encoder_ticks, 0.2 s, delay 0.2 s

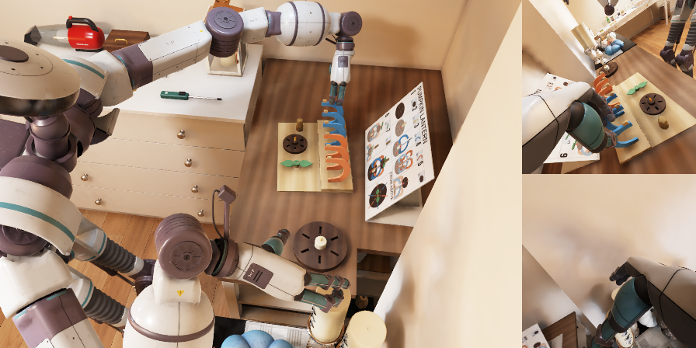R joints 68 48 -12 136 45 -106 104, 635 -257 526, 53 53 -66, 69 -72 -2, 119, tips 21 -14 152, 30 130 154, 6 130 155. L joints 106 46 -107 30 141 -91 -112, 783 583 175, 0 0 -100, 2 100 0, 22, tips 22 -37 153, 34 -79 155, 9 -79 154. Torso joints 503. Base. Camera 574 -627 1253, -4 62 -79, 100 3 -3
2820,2592,1916,3593,2555,846,3229,119,21,-14,152,30,130,154,6,130,155,3257,2576,831,2391,3647,1008,778,22,22,-37,153,34,-79,155,9,-79,154,503,0,0,2048

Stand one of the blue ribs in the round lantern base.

2820,2592,1917,3593,2556,846,3229,119,21,-14,152,30,130,154,6,130,155,3221,2571,850,2382,3643,1028,766,10,22,-43,153,34,-73,155,9,-72,155,502,0,0,2048
